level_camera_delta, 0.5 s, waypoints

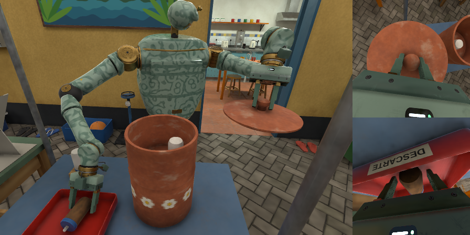R -336 598 440, -10 85 -51, 98 0 -19, 78. L 278 204 516, -20 87 -45, -91 0 41, 37. Base. Camera 628, 1 44 90, 100 -2 0

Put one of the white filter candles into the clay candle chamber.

R482416538512493501500 L500498501500500500490
